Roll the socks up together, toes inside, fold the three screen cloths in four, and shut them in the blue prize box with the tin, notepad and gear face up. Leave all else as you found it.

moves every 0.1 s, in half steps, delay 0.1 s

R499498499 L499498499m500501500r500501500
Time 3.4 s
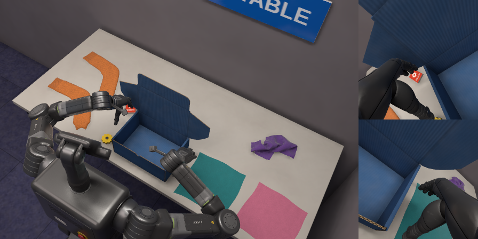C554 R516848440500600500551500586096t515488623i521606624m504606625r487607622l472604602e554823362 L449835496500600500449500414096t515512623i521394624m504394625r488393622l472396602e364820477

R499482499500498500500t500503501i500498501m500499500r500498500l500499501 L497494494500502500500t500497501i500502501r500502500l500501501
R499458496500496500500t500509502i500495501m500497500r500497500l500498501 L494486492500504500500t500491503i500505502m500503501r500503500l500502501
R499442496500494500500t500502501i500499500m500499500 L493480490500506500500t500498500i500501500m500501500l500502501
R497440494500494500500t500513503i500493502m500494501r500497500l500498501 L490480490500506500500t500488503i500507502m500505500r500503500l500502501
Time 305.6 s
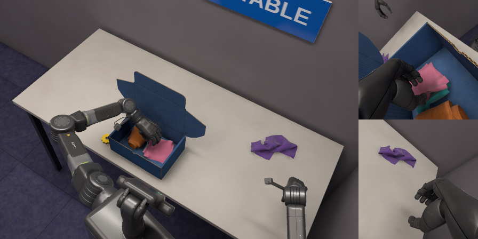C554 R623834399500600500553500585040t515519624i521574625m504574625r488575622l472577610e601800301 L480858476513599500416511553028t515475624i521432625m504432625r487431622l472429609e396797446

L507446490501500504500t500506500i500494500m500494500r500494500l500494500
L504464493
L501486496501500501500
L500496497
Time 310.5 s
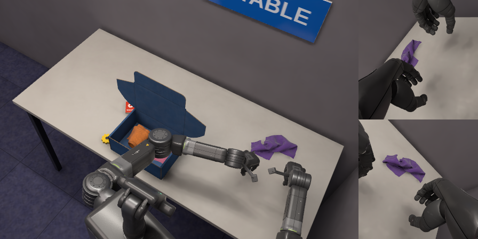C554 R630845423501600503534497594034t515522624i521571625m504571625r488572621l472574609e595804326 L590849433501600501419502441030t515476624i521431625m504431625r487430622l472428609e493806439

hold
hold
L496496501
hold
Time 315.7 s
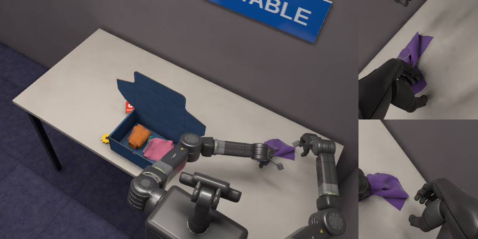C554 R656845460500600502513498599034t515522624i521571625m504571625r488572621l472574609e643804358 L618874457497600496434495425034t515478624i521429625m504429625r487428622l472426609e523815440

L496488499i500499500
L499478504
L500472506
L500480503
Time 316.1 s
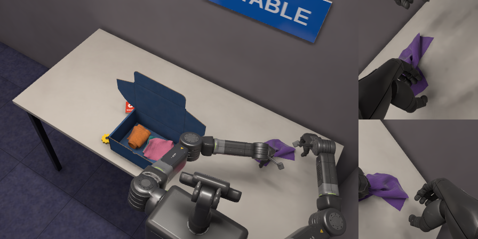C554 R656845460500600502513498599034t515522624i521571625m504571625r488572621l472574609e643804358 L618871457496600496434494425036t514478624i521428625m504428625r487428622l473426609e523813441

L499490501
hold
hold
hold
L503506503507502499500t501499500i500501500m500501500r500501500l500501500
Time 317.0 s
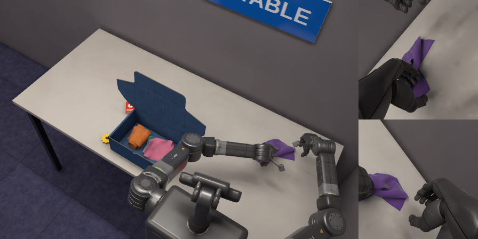C554 R656845460500600502513498599034t515522624i521571625m504571625r488572621l472574609e643804358 L620873459496600505431501428031t515475624i521430625m504430625r487429622l473427609e525814439

L506502514504500499500t500491498i500505499m500503499
L504500513t500501500i500499500m500500501r500499500l500499500
L504500510m500499501
L501500504
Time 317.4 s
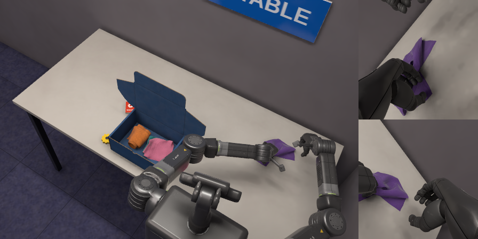C554 R656845460500600502513498599034t515522624i521571625m504571625r488572621l472574609e643804358 L622874462497600507431502428029t515474624i521431625m504430626r487431622l473429609e527814438

L499504501
L497506500m500500499e504496499
L497504500
L497504500
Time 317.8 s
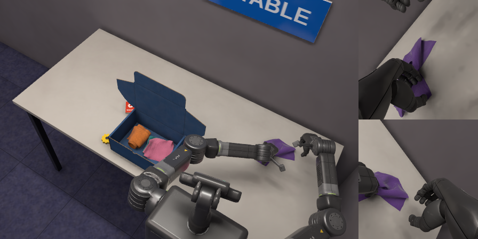C554 R656845460500600502513498599034t515522624i521571625m504571625r488572621l472574609e643804358 L622874462497600507431503428031t515476624i521430625m504430625r487430622l473428609e528813438

hold
Lt500501501r500499500
hold
Lr500503500l500503500
L496504499t501487497i500507498m500503499r500506500l500506500
Lt502475492i500513497m500507498
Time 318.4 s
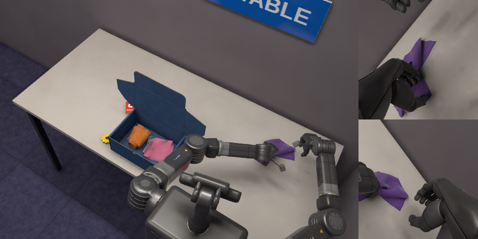C554 R656845460500600502513498599034t515522624i521571625m504571625r488572621l472574609e643804358 L622874462497600506431502428032t515476624i521430625m504430625r487431622l473429609e528813437

Lt504469489i499516496m500508498
Lt502482493i499510498m500506499r500503500l500502500
Lt500498500i500503500r500504500l500504500
Lt500502502i500502500m500501501r500504500l500505500
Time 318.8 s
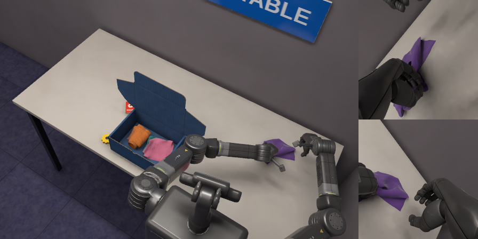C554 R656845460500600502513498599034t515522624i521571625m504571625r488572621l472574609e643804358 L622875462497600507431503428000t516454618i520441623m504438623r487436622l473434609e528814437

Lt500505503i500500501r500504500
Lt500506503m500499501r500502500
Lt499508503i500497501m500498501r500498500l500498500
Lt499510503i501496502m500499501l500497500
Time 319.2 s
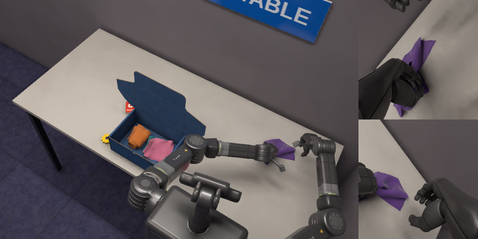C554 R656845460500600502513498599034t515522624i521571625m504571625r488572621l472574609e643804358 L622875462497600507431503428005t516460622i520442624m504438624r487441622l472438609e528813437

Li501495502r500497500
Lt500505502i501497502r500502500l500502500
Lt501490497i500503499m500502499r500504500l500504500
Lt502478492i499510496m500506498l500504500
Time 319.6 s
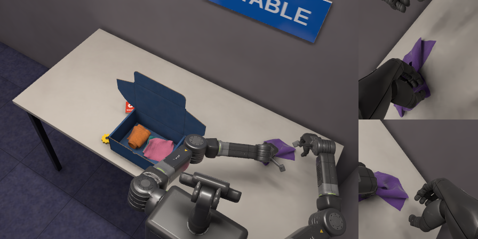C554 R656845460500600502513498599034t515522624i521571625m504571625r488572621l472574609e643804358 L622874462497600507431503428012t515466624i521440625m504438625r487439622l472437609e528813438

Lt503473488i499513494m500507497r500503500
Lt503479490i499512496m500506498
Lt503479489i500513495l500501500
Lt503479489m501505498r500501500
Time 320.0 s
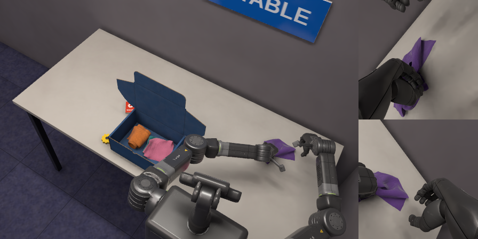C554 R656845460500600502513498599034t515522624i521571625m504571625r488572621l472574609e643804358 L622875462497600507431503428000t516455621i521442624m504442623r487443622l472440609e528813438

Lt503478489i499515495m501505499r500502500l500502500
Lm500505499
Li499515494l500502500
Lt505479489i499516494m500506498r500502500l500502500
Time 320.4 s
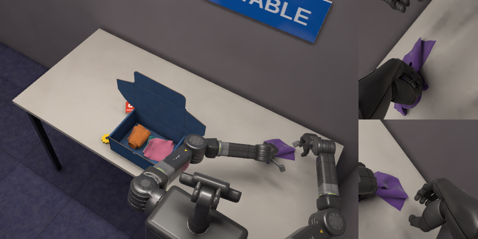C554 R656845460500600502513498599034t515522624i521571625m504571625r488572621l472574609e643804358 L622875462497600507431503428000t514453620i521442625m503444624r487445622l472443609e528813438

Lt505478489l500502500
hold
Li500517493m501507497r500501500
Lt505478488i500518493r500501500l500501500
hold
Lm501508497r500501500l500501500
Lt505478488i500519492
L494498500
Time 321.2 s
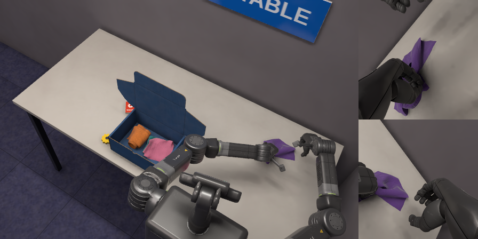C554 R656845460500600502513498599034t515522624i521571625m504571625r488572621l472574609e643804358 L622874462497600507431503428000t515452621i521442625m504444625r487447622l472445609e528813438

L494488497r500501500l501501500
L493478496t504478488
L494472497m500508496
L494472497
